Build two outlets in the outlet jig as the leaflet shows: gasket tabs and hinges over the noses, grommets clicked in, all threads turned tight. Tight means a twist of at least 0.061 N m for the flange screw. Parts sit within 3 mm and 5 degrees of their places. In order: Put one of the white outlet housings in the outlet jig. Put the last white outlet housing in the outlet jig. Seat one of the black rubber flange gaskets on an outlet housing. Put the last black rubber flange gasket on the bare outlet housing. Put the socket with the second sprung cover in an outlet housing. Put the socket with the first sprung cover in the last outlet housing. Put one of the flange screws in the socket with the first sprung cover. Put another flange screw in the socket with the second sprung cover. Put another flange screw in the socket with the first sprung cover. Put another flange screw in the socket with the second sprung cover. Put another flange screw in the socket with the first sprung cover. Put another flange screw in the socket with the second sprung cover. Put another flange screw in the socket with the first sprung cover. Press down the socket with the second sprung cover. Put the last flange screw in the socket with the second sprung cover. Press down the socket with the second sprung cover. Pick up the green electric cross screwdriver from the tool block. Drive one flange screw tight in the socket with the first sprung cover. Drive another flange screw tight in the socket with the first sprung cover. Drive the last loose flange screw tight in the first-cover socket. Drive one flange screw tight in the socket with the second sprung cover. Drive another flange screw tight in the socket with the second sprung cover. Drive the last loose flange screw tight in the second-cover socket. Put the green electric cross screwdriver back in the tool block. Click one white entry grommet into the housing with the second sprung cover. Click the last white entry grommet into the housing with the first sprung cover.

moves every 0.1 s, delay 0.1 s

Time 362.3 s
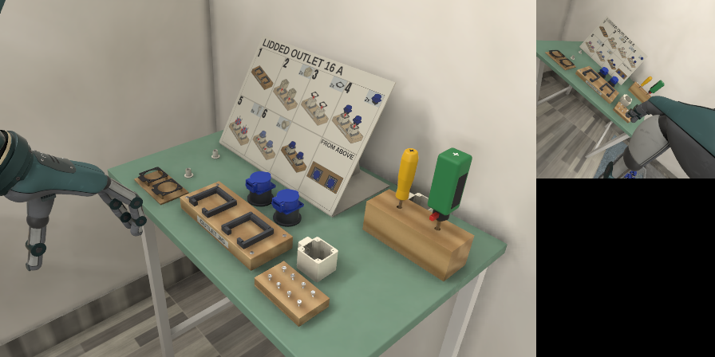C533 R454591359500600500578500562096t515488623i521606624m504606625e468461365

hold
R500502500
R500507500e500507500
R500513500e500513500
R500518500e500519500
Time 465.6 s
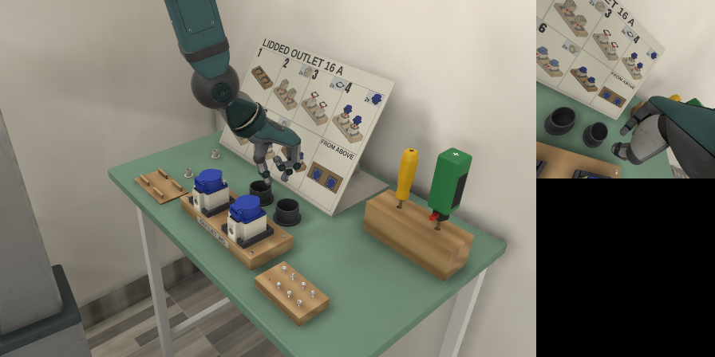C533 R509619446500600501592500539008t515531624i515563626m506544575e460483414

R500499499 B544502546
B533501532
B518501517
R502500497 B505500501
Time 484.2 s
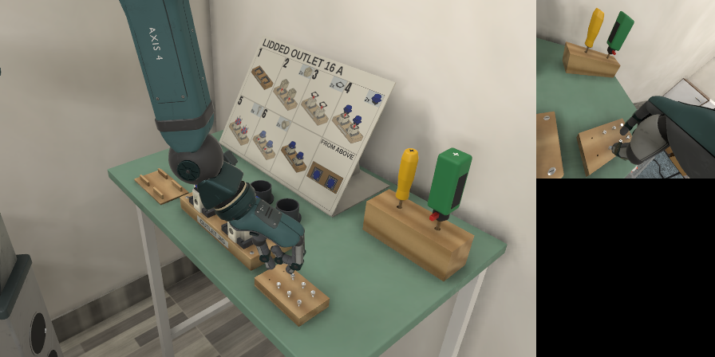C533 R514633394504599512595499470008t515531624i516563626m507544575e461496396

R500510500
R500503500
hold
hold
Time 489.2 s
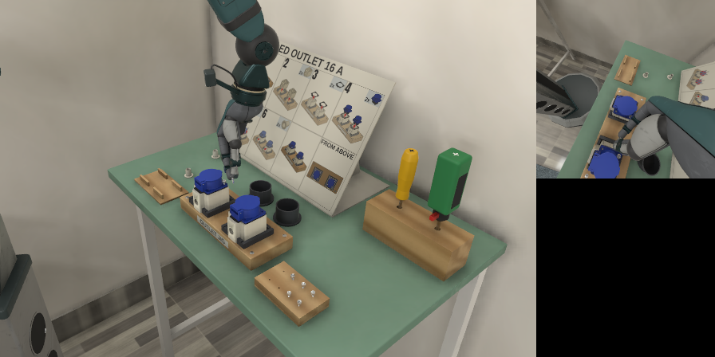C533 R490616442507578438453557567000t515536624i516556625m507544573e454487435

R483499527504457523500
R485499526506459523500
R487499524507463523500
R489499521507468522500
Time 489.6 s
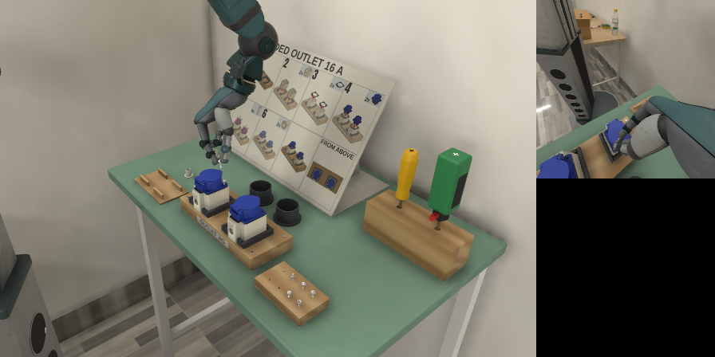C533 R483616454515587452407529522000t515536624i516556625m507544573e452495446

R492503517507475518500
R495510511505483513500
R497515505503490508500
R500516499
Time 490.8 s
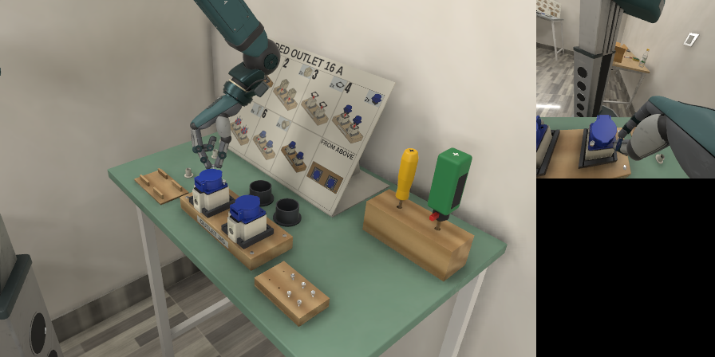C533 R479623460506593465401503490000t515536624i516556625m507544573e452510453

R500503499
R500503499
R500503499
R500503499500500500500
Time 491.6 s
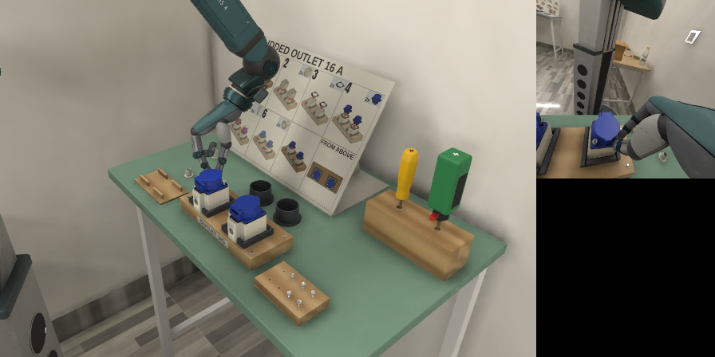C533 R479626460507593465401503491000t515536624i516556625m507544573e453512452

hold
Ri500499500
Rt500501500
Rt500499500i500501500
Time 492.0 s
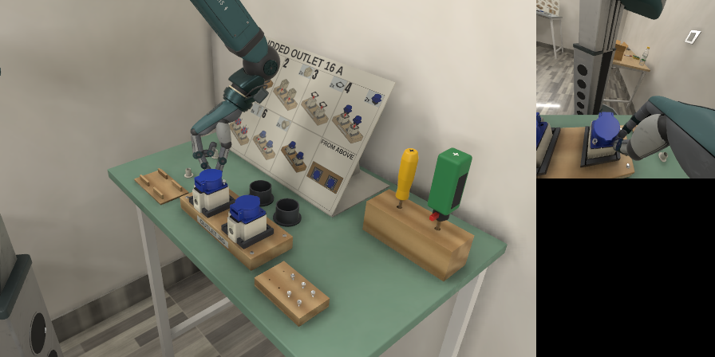C533 R479626460507593465401503491000t515536624i516556626m507544573e453512452

Rt500496500i500503500
hold
Rt500498500i499503500
Rm500500501
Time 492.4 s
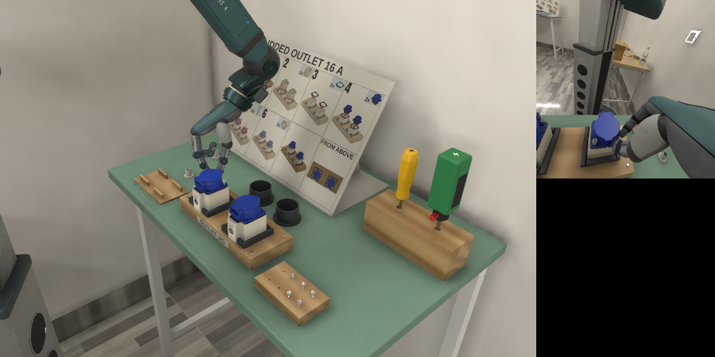C533 R479626460507593465401503491004t515533624i516559626m507544573e453512452

hold
R500501500i500501500
R500501502
R499500504
R499500504
R500501503
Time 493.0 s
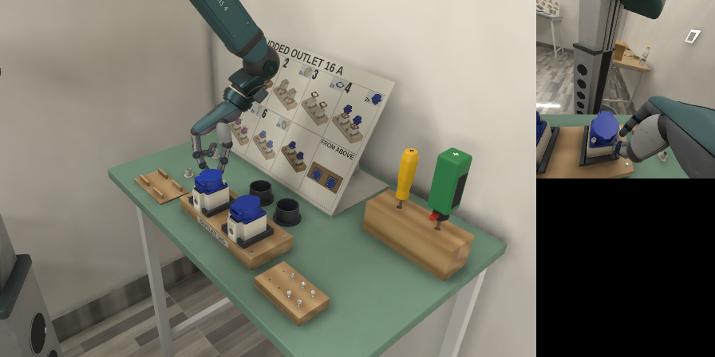C533 R479626460507593465401504490004t515533624i516560626m507544574e452512453

R500501501500500500500
hold
hold
Rt500506500i500494500
R501499500
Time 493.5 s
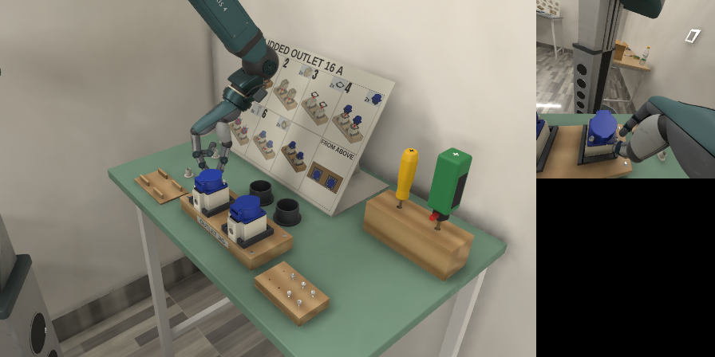C533 R479626461507593465401504490004t515533624i516560626m507544574e452513453

Ri501494500
Rt500505500i501494499
Rt500505500
Rt500501499i500498499
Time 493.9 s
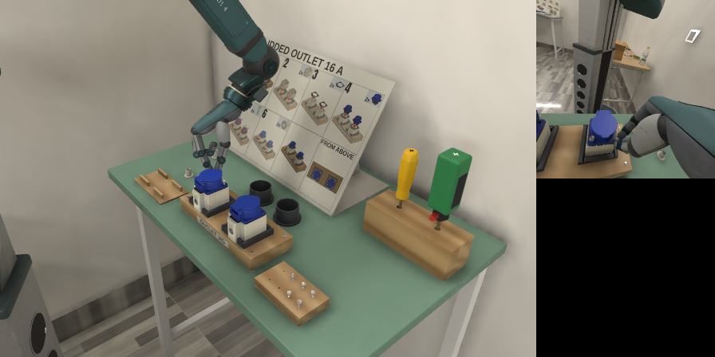C533 R479626461507593465401504490000t515539625i517553626m507544574e452513453

Rt500501499i500498499
R500500499m500500499
R501500499i500498500
R501500499
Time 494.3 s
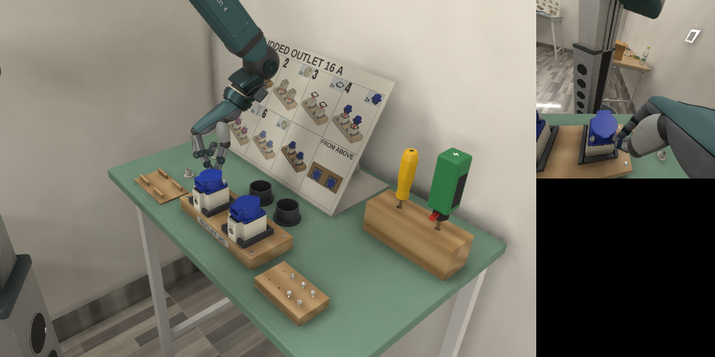C533 R479626461507593465401504490000t515540624i517552625m507544573e452513453

R500500499
R500500499
hold
hold
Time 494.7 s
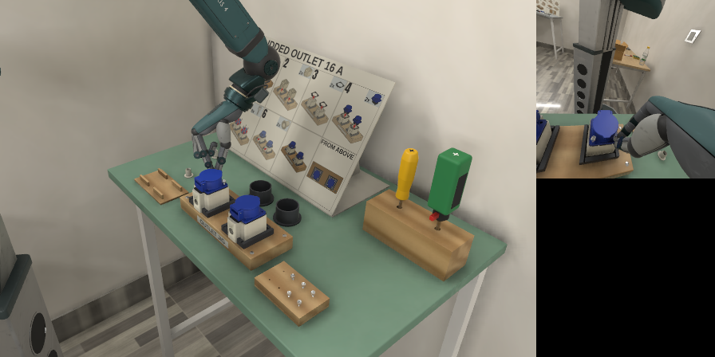C533 R480626461507593465401504490000t515539624i516552626m507544573e452513453

hold
R499488507i500499500
R499476512498501497500t501497500i500504500
R500472503496511489500t501493500i499509500m500500501
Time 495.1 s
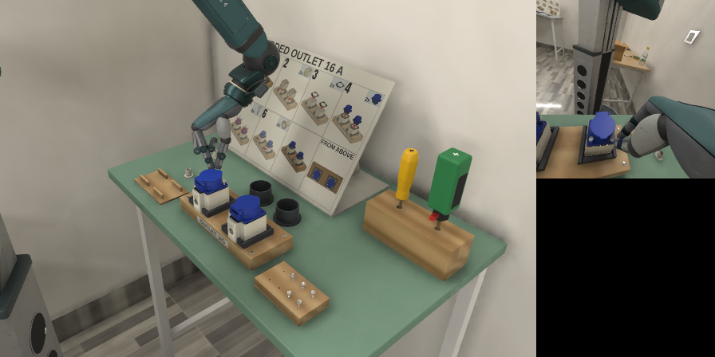C533 R480623463508593464401505490000t515539624i516552626m507544573e452512453

R503474489494523481500t500492500i498513500
R507484479493533476500i499511500
R509495476494541473500t500496500i500505499
R510500475495545473500
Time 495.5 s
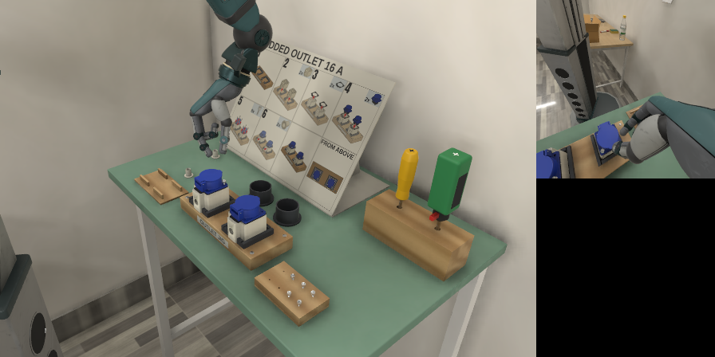C533 R482614457519585451410535527007t515532624i515564626m507544574e450495450

R510500475498546475500
R511499474500547476500
R511499474502549477500i499500500
R511499474505549479500
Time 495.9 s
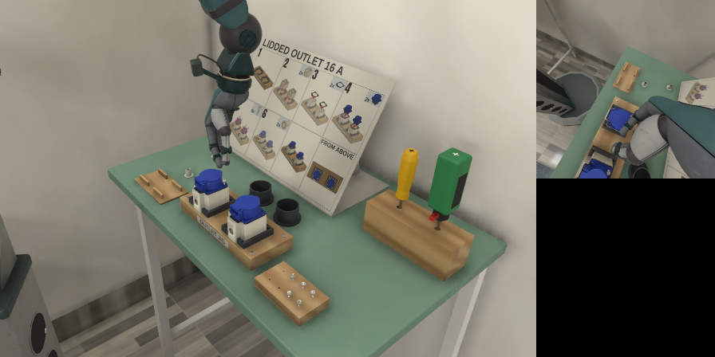C533 R486614446509578438468561573008t515530624i516563625m507544574e450483440

R511499474507548480500
R511499473509549481500
R510498472512549481500
R509498472514547481500
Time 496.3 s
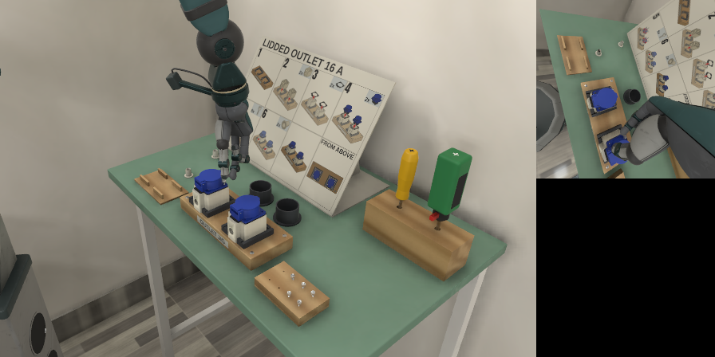C533 R491614434489586450544549575008t515530624i515563625m507544574e450475429

R508499472515544482500
R507499474516540484500
R505501476515535486500
R504503479514529487500
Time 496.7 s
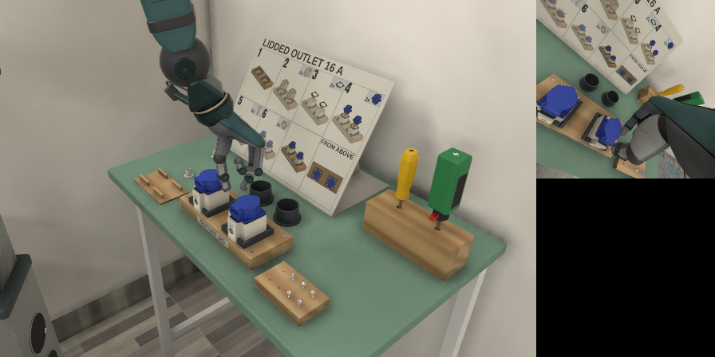C533 R494613424489597480591518537008t515530624i515563625m507544574e450472418

R503506482512524489500
R502510487509516492500
R501513492505509495500
R501509496502504498500
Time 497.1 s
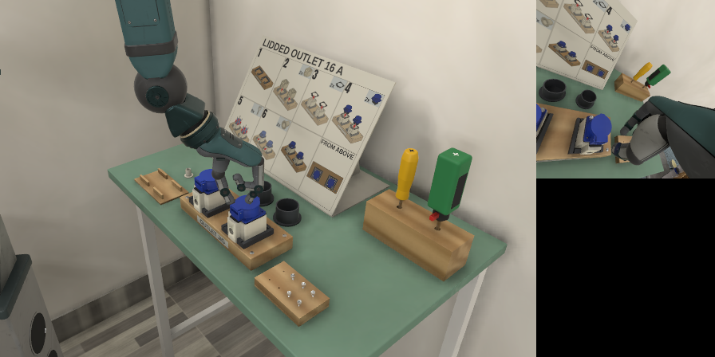C533 R496617419499600499600501508008t515530624i515563625m507544574e453476413

hold
hold
R499500500
R499501500
R495506500
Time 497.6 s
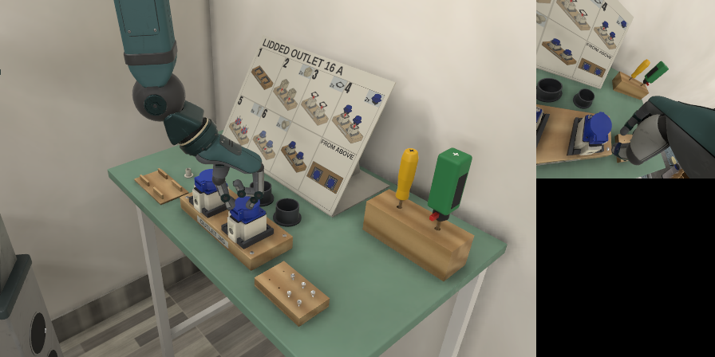C533 R496618418500600500600500506008t515530624i515563625m507544574e455478412

R491511500
R493513501
R497512501
R499508501
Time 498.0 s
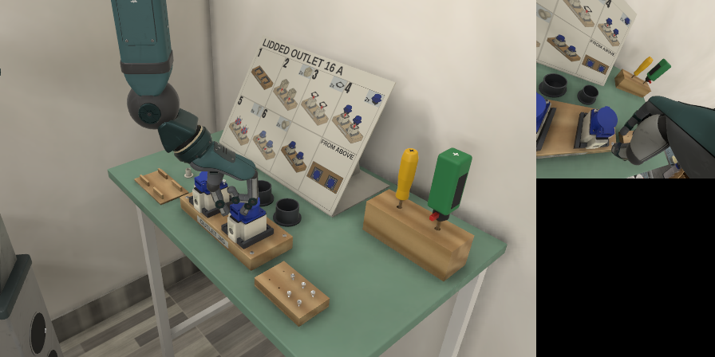C533 R494622418500600500600500506008t515530624i515563625m507544574e456482412

hold
R499500500
hold
hold
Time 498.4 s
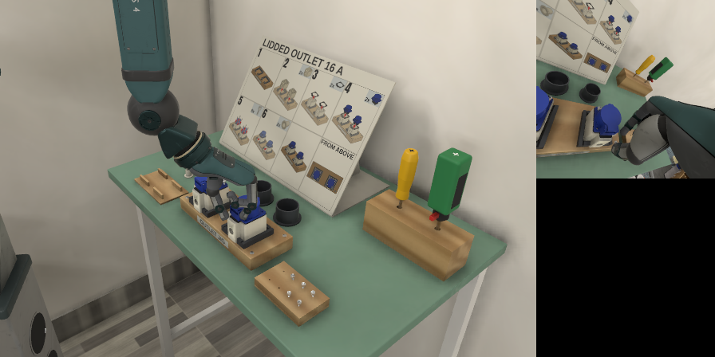C533 R493624418500600500600500506008t515530624i515563625m507544574e457484412

R499500501
R498500503500499500500
R497500504
R497500503
hold
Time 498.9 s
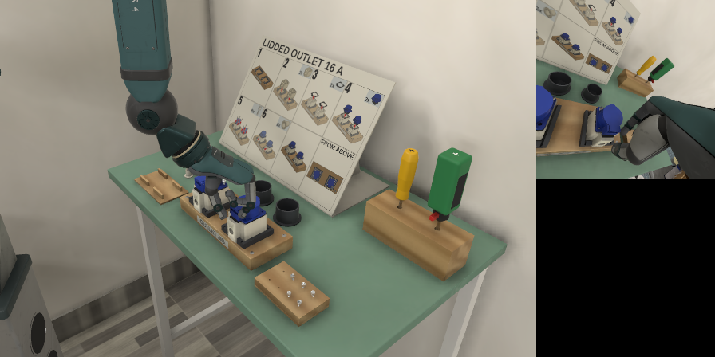C533 R492624419500600500600500507008t515530624i515563625m507544574e457483413

hold
hold
R507493494499500499500t500503500i500498500
R516490487498501499500t501510498i502491498m500499498
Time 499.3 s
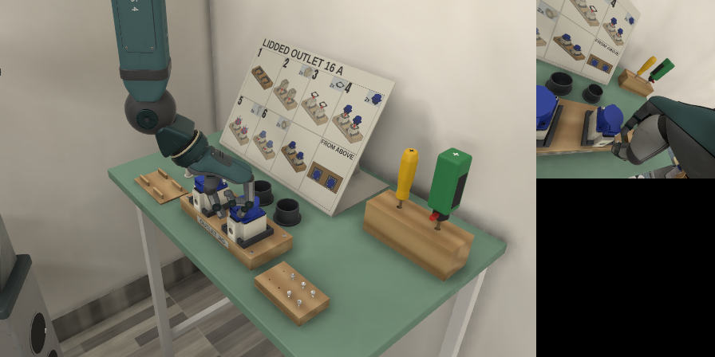C533 R492624419500600500600500507008t515530624i515563625m507544574e457483413

R527502479497501500500t502517495i503484495m500500497
R536517473495500500500t500498500i500502500m500500501
R538524471495499499500
R535523473495499499500i498509503
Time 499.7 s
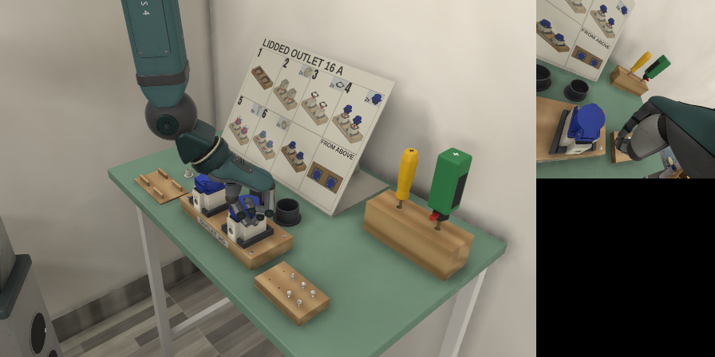C533 R503625411501600495600500507000t516540622i517553623m507544572e459486408

R529519477496499499500
R524516481497499499500
R516516487497499499500
R509515492
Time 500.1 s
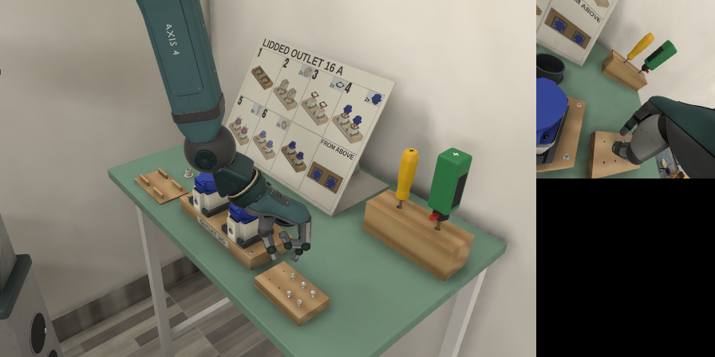C533 R517634402502599489600499508007t515532624i515563626m507544574e462498403

R504509496
R500503499500500500500
hold
hold
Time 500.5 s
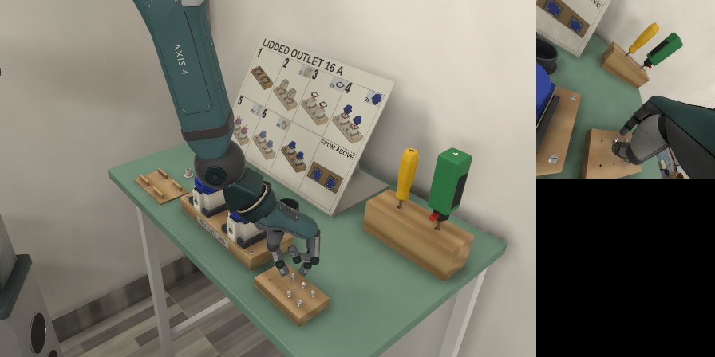C533 R520639399502599488600499509007t515531624i515563626m507544574e464502402

R500502500
R500506500
R500506500
R500504501
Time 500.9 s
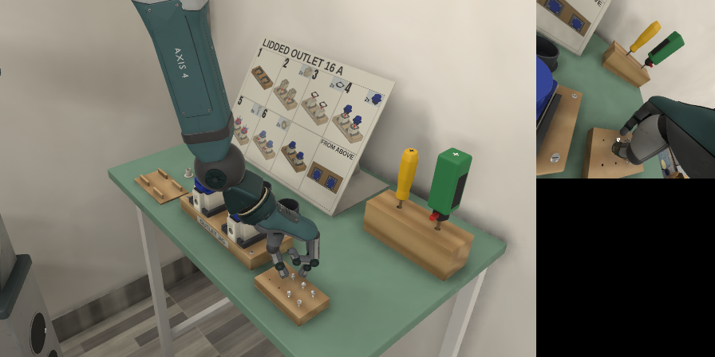C533 R520640399502599488600499509007t515531624i515563626m507544574e464503402

hold
hold
hold
R500500499
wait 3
R500501500
R499501500
hold
